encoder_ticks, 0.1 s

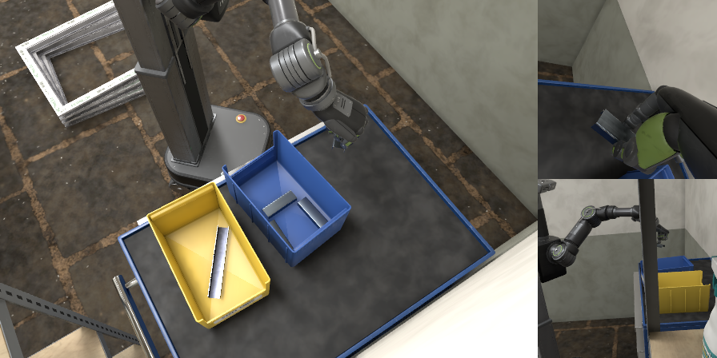R joints 131 -4 -75 77 -101 79 110, 494 -416 183, -6 3 -100, 100 -1 -6, 10, tips 16 33 113, 20 68 113, 7 51 61, -12 47 56, -25 45 51. Torso joints 784. Camera 473 -899 908, -12 43 -90, 97 24 -1
3544,1998,1194,2930,902,2947,3303,10,16,33,113,20,68,113,7,51,61,-12,47,56,-25,45,51,784

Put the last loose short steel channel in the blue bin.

3545,1960,1160,2985,893,2920,3370,0,21,52,106,21,49,108,7,51,61,-12,47,56,-25,45,52,784
